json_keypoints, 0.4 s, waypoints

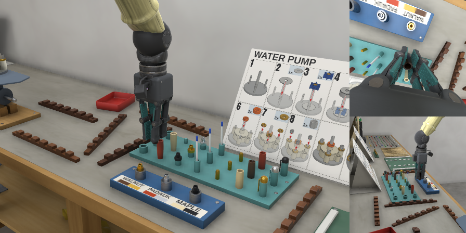R 756 -152 116, 1 0 -100, -18 98 0, 13. Base. Camera 185 -852 509, 63 69 -37, 74 -67 0
{"arm": {"points": [754.6, -152.3, 235.6, 758.6, -168.5, 115.7, 752.9, -136.2, 115.6]}, "base": [0.0, 0.0, 0.000]}

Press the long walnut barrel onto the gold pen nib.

{"arm": {"points": [696.2, -172.7, 231.6, 698.3, -182.9, 111.7, 694.8, -163.2, 111.6]}, "base": [-0.1, 0.0, 0.000]}
